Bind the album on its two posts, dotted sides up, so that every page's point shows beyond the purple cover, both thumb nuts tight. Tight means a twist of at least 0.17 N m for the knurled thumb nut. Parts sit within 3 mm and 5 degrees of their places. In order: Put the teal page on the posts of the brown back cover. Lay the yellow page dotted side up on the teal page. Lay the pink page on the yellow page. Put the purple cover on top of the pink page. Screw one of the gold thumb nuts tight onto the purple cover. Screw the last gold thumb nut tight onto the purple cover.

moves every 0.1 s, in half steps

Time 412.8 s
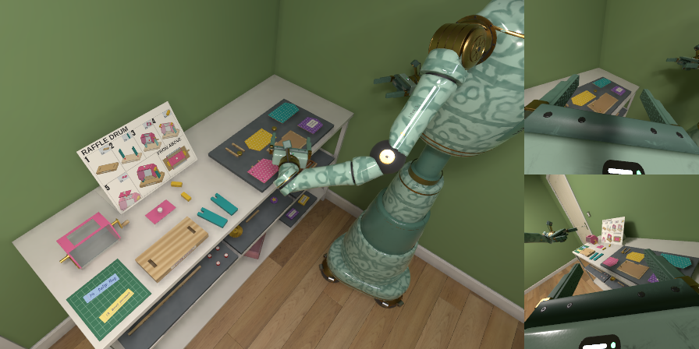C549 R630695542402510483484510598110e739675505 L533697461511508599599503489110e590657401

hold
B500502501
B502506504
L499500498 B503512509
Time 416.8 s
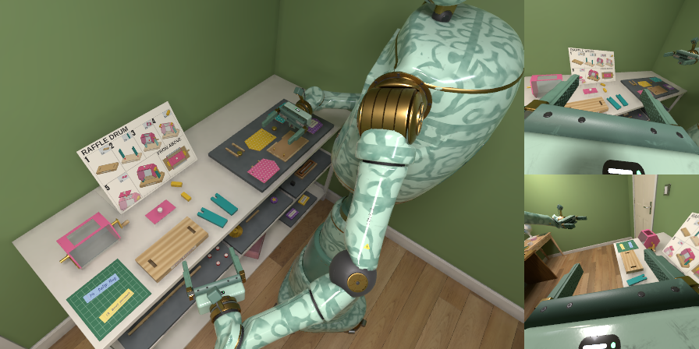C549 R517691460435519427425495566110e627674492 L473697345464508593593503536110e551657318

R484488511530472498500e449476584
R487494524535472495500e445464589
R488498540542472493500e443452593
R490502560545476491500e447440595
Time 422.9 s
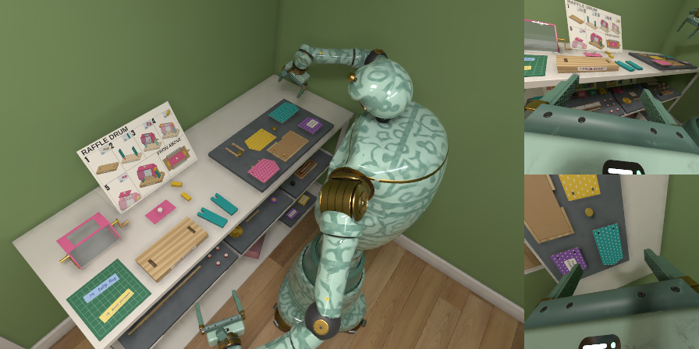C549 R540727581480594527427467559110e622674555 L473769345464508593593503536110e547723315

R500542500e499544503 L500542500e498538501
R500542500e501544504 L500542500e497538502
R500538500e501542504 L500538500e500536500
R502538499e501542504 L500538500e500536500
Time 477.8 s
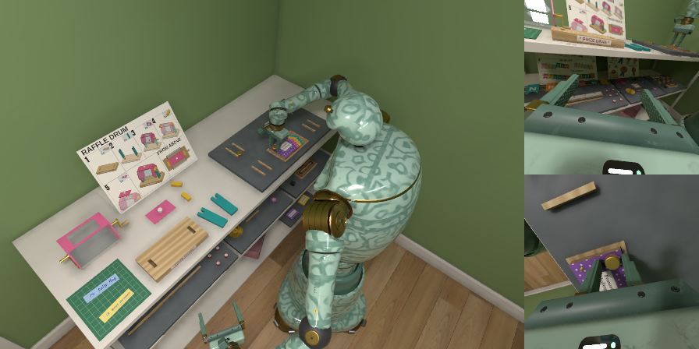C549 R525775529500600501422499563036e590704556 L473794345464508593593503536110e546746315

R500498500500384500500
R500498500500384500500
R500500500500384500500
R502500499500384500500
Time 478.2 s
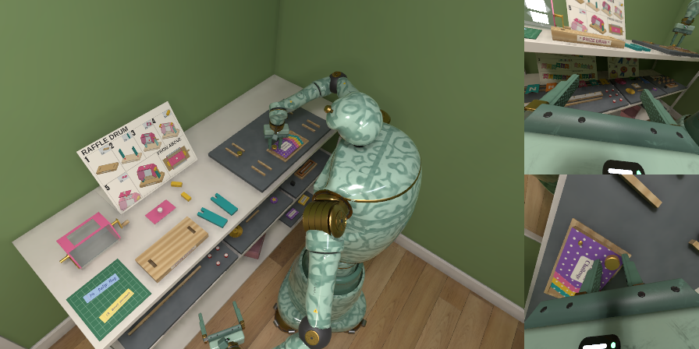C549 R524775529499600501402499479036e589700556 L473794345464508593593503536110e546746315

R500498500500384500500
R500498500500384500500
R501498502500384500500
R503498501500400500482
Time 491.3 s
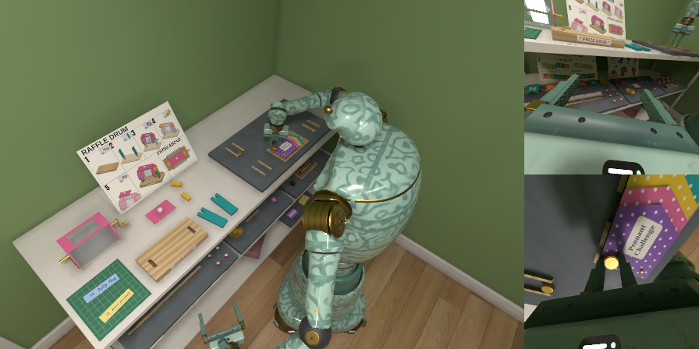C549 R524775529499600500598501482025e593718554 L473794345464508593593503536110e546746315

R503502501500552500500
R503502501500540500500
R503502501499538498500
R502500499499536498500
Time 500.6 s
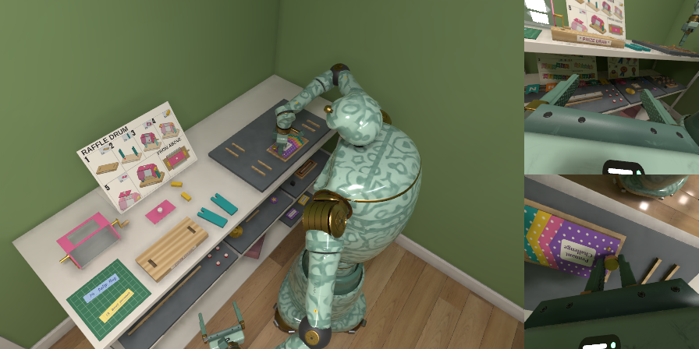C549 R531772520499600500487500401024e589691556 L473794345464508593593503536110e546746315

hold
hold
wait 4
R504498499
R509500499
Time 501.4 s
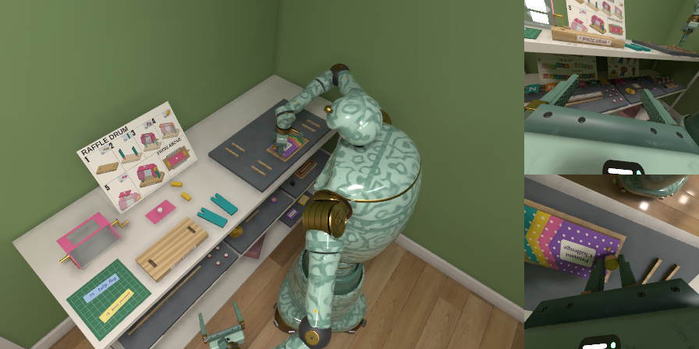C549 R531773520499600500487500401024e589691556 L473794345464508593593503536110e546746315

R512500499502500499500
R512500499
R511500498
R512502496499500498500
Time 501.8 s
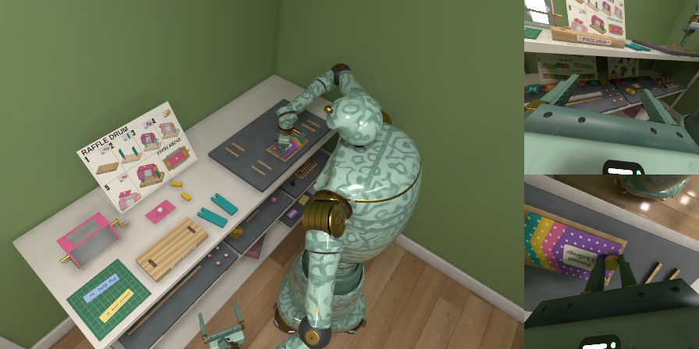C549 R534773519499600501487501401024e590691556 L473794345464508593593503536110e546746315

R513502498
R512502499
R507502500
R504502499
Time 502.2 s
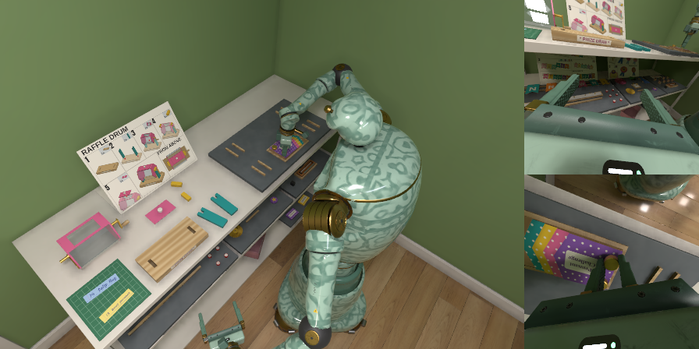C549 R536774519500600500487500401024e592691556 L473794345464508593593503536110e546746315

R502504499
R500508500
R500508500
hold
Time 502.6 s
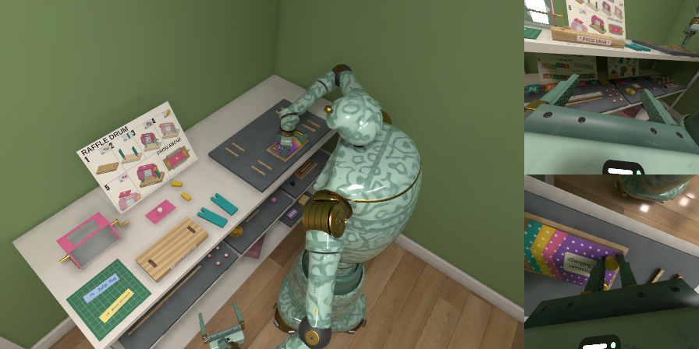C549 R536775519500600500487500401024e591692556 L473794345464508593593503536110e546746315

hold
R502500499500550500500
R502500499500600500500
R502500499500614500500
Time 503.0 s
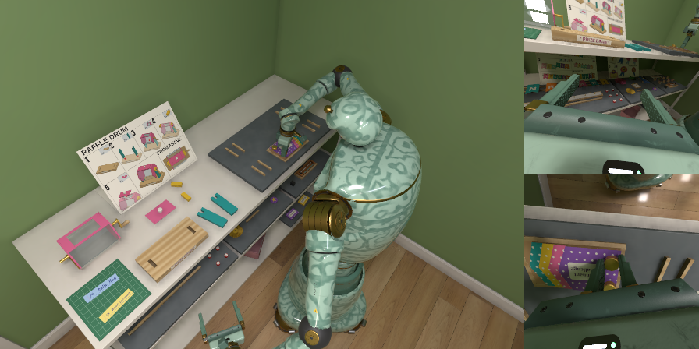C549 R536775519500600500452500412024e592694557 L473794345464508593593503536110e546746315

R502500499500614500500
R503500501500616500500
R503500501500618500500
R502500499499616498500
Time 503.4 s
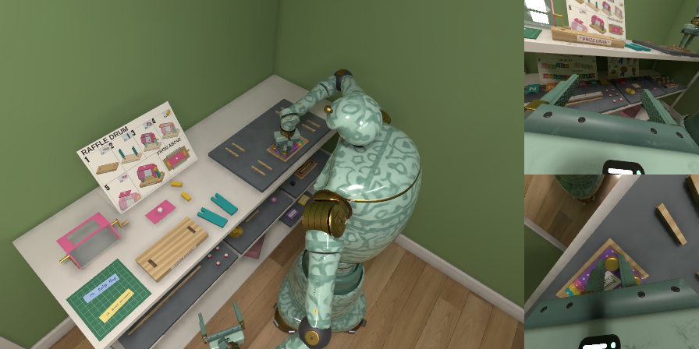C549 R536775519499600500402499482024e594699557 L473794345464508593593503536110e546746315

R502500499499616498500
R503500501502616499500
R504502499502616499500
R503502498499618498500
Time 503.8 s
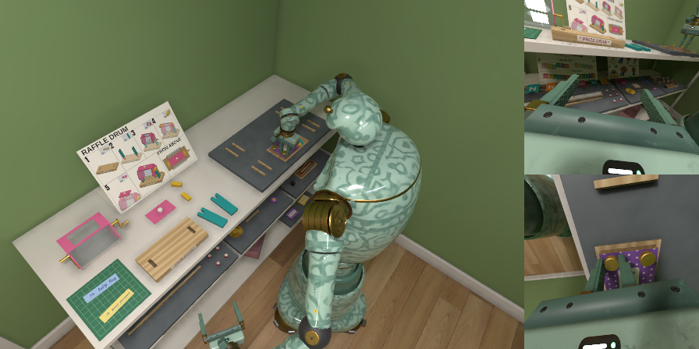C549 R536775519499600501424499565024e596703557 L473794345464508593593503536110e546746315

R503500498499616498500
R503500498499616498500
R503502498499616498500
R503502498499616498500
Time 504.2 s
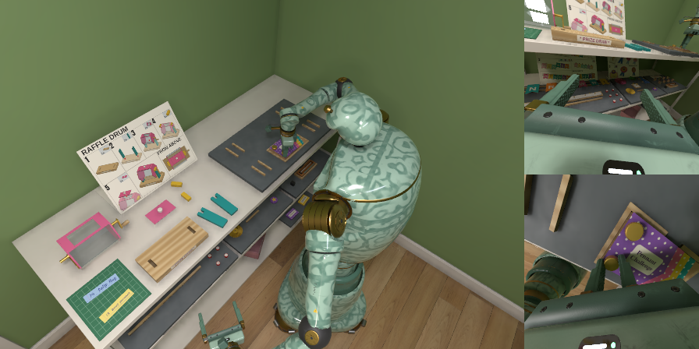C549 R536775520499600500503500600024e597708557 L473794345464508593593503536110e546746315

R503502498499616498500
R503502498499616498500
R503502498499616498500e503516498
R502502496499616498500
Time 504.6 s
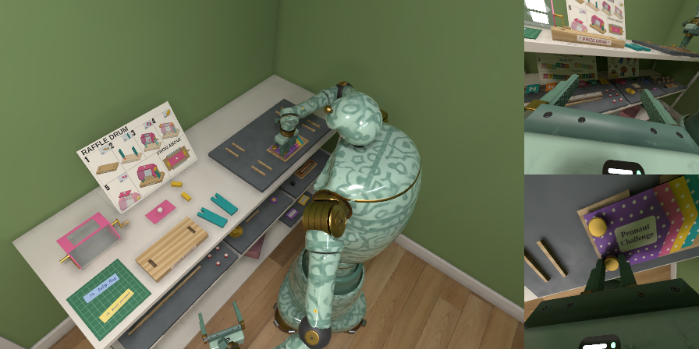C549 R536775520499600500579501561024e598713556 L473794345464508593593503536110e546746315

R502502496499616498500
R502502496499616498500
R502502496499616498500
R502502496499616498500
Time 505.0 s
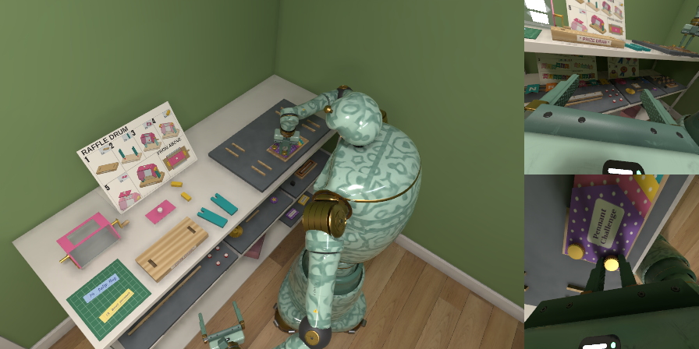C549 R536775520499600500597501477024e600718555 L473794345464508593593503536110e546746315

R502502496499616498500
R502502496499616498500
R501502497499608498500
R501502497499566498500
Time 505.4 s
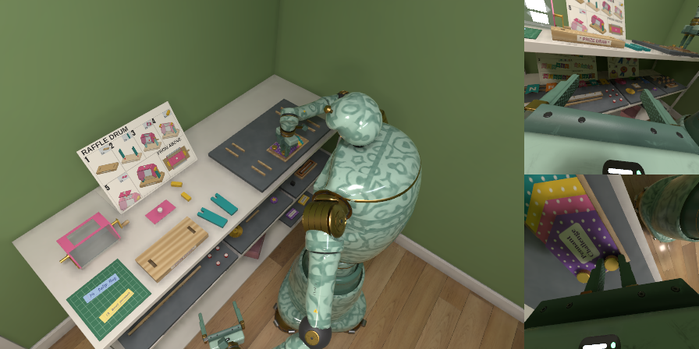C549 R536775520499600501545501411024e600724553 L473794345464508593593503536110e546746315

R501502497499524498500
hold
hold
R500500500500500500500
hold
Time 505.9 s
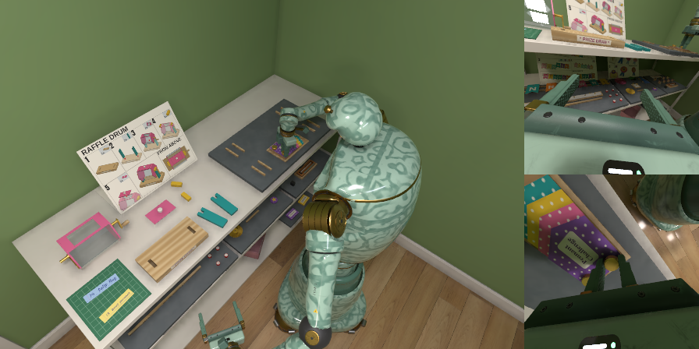C549 R536775520500600501534501406024e600725553 L473794345464508593593503536110e546746315

hold
hold
R501500497498448501512
R501500497498398501500
R502500496500384500500
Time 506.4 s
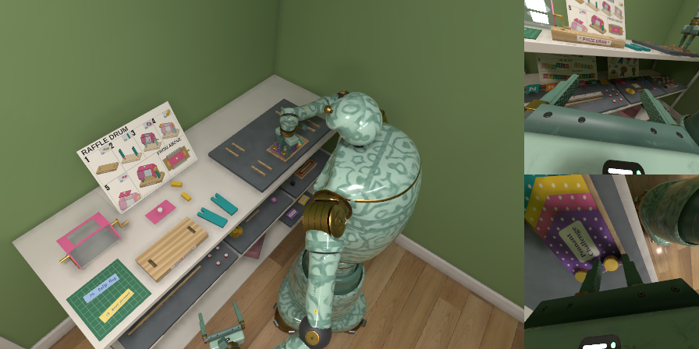C549 R536775519499600500567501426036e600722554 L473794345464508593593503536110e546746315

R502500499500384500500
R500500500500384500500
R500498500500384500500
R500496500498384501500
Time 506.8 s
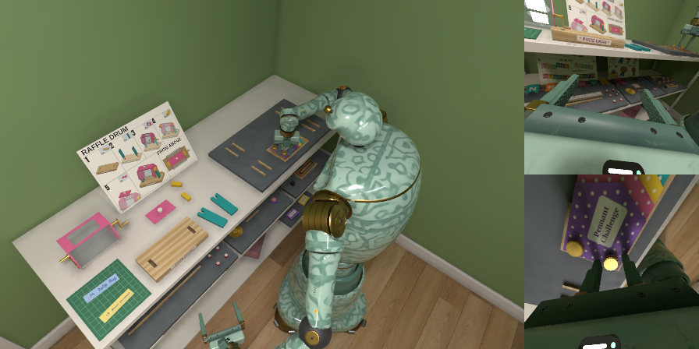C549 R536775519500600501600500505036e599717555 L473794345464508593593503536110e546746315

R503496501498384501500
R503498501500384500500
R500498500500384500500
R500498500498384501500
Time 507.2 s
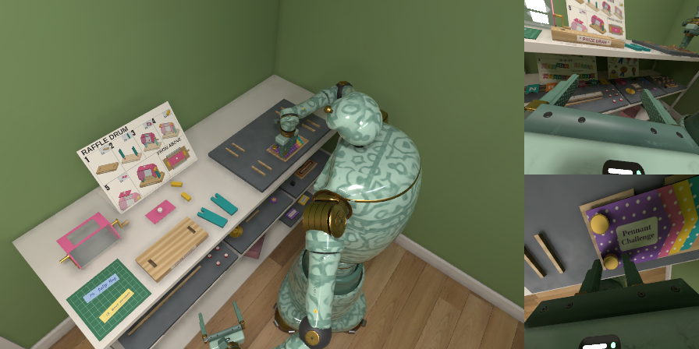C549 R536775519500600500559500581036e598712556 L473794345464508593593503536110e546746315

R500498500498384501500
R500498500501384502500
R500498500501384502500
R500498500500384500500e492472503
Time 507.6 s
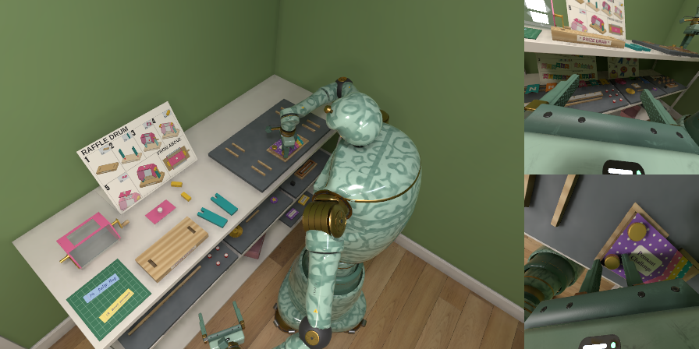C549 R536775519499600501474499597036e597707557 L473794345464508593593503536110e546746315

R501498502500384500500
R501500502498384501500
R500500500498384501500
R500498500500384500500
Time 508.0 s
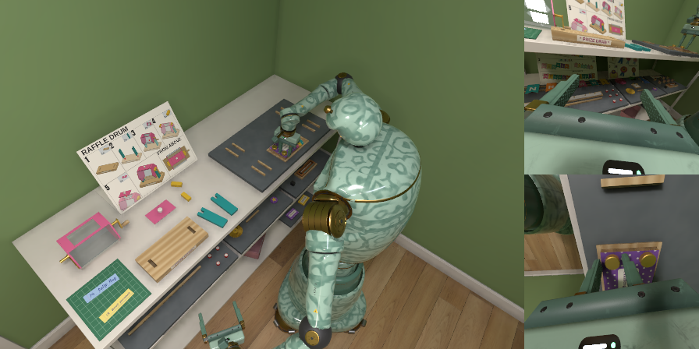C549 R536775519499600500414499550036e596702557 L473794345464508593593503536110e546746315

R500498500500384500500
R500498500500384500500
R500500500500384500500
R500500500500384500500
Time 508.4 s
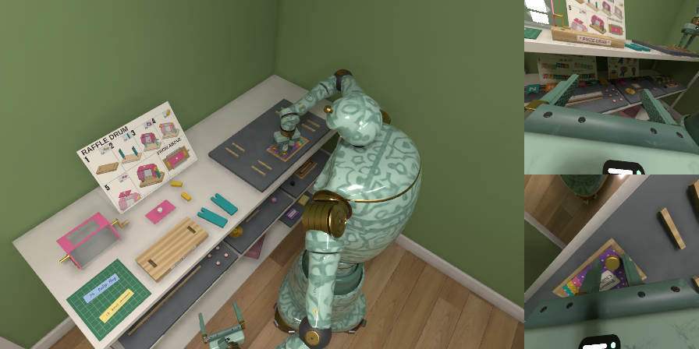C549 R536775519499600500411500454036e594698557 L473794345464508593593503536110e546746315

R500498500500384500500
R500498500500384500500
R500500500500400500482e492474498
R502500499500482500500
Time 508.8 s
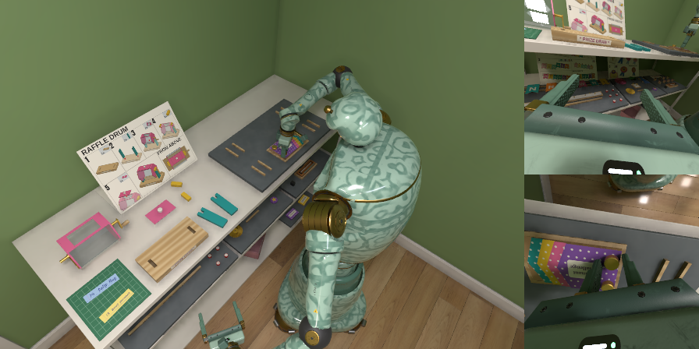C549 R536775519499600500467500406036e592693557 L473794345464508593593503536110e546746315

R502498499500570500500
R502500499500610500500
R502500499500618500500
R503500501499618498493
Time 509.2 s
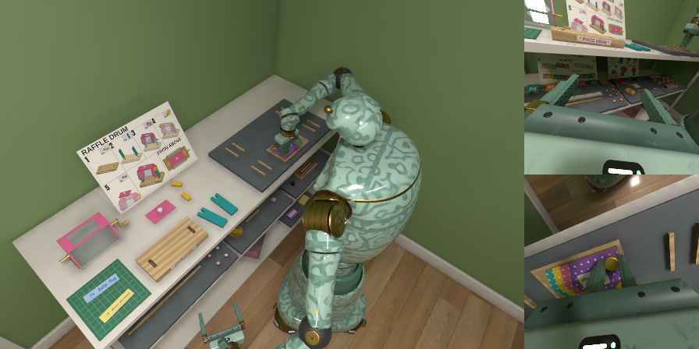C549 R536775519499600501426500432024e593696557 L473794345464508593593503536110e546746315

R503500501499618498504
R502500499500616500500
R502500499502616499500
R502500499499616498500
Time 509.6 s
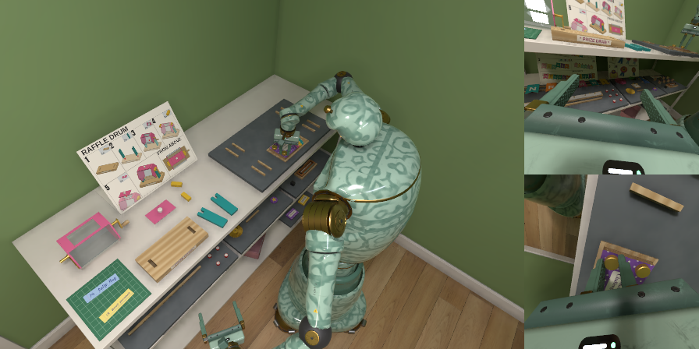C549 R536775519499600501403499526024e595701557 L473794345464508593593503536110e546746315

R502500499499616498500
R503500498500616500500
R503500498500616500500
R503500498499616498500
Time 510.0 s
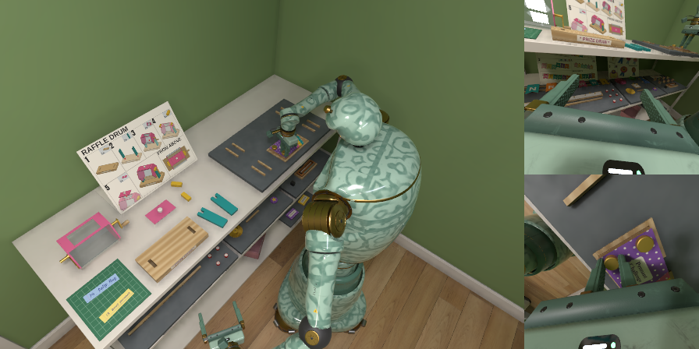C549 R536775519499600501449499586024e597706557 L473794345464508593593503536110e546746315

R503500498499616498500
R503500498499618498500
R503500498499618498500e503516498
R503500498499616498500
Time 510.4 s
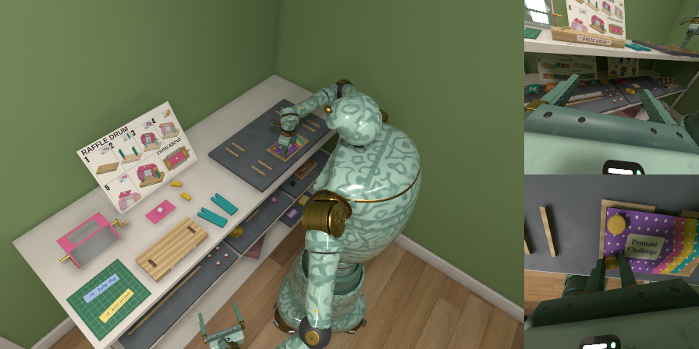C549 R536775520499600500546500589024e598710557 L473794345464508593593503536110e546746315

R502500496499616498500
R502500496499616498500
R502500496499616498500
R502500496499616498500
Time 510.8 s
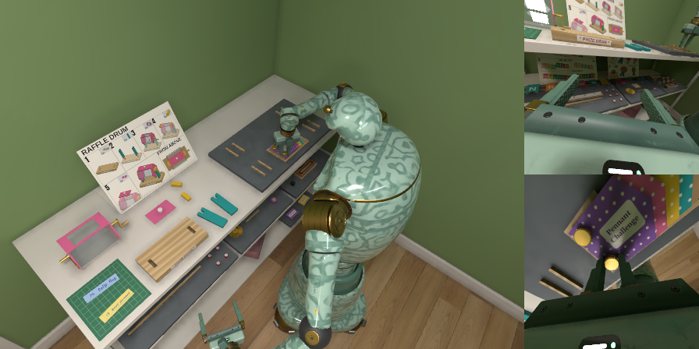C549 R536775520499600500598501520024e599715556 L473794345464508593593503536110e547746315

R502500496499616498500
R502500496499616498500
R502500496499616498500
R502500496499614498500
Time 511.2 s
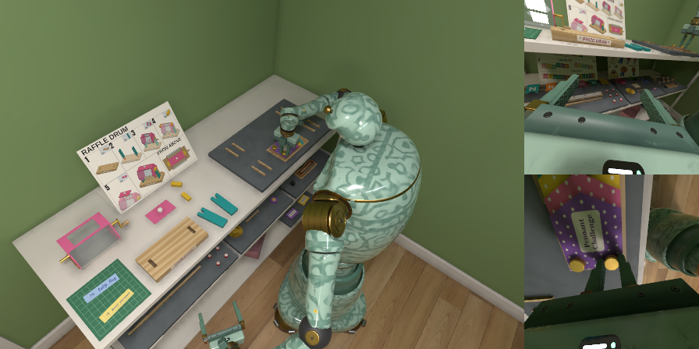C549 R536775520499600500577501437024e600721554 L473794345464508593593503536110e547746315

R501500497499608498500
R501500497499568498500
hold
R501500497500502500500
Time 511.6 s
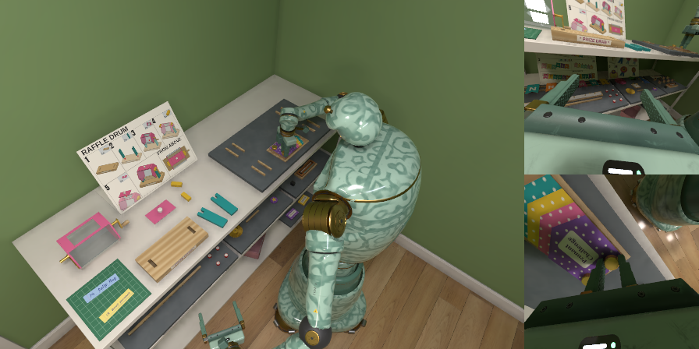C549 R536775520499600501536501407024e600725553 L473794345464508593593503536110e547746315

hold
hold
R501500497500450500512
R501500497500400500500
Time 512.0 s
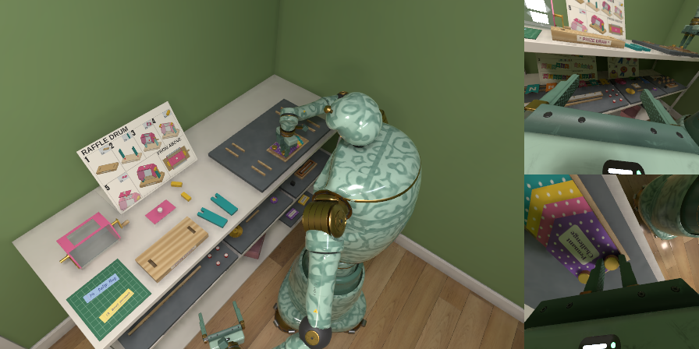C549 R536775519500600501558501418036e600724553 L473794345464508593593503536110e546746315

R501500497498384501500
R502498499498382501500
R501498502500384500500
R501498502500384500500
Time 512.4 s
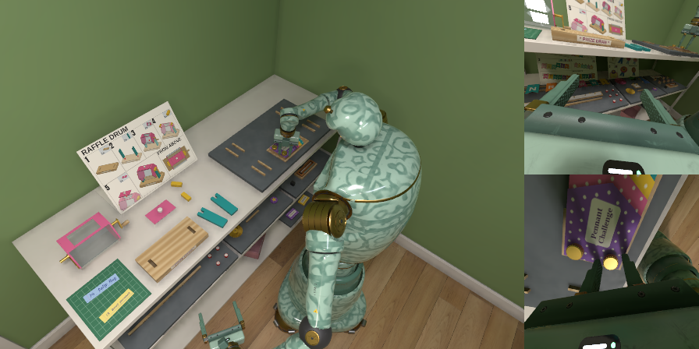C549 R536775519500600500600500494036e599718555 L473794345464508593593503536110e547746315

R500498500500384500500
R502498499498384501500
R502500499498384501500
R500500500501384502500e493470505
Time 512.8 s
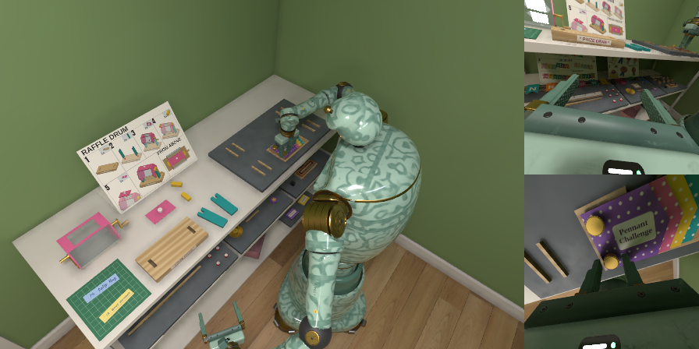C549 R536775519500600500567500574036e598713556 L473794345464508593593503536110e547746315

R500498500501384502500
R500498500498384501500
R501500502498384501500
R501500502500384500500
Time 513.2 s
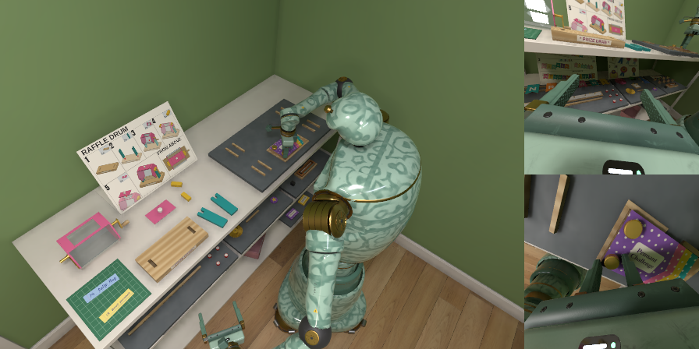C549 R536775519499600500485500599036e597707557 L473794345464508593593503536110e546746315

R500498500500384500500
R500498500500384500500
R500500500500384500500
R500500500498384501500
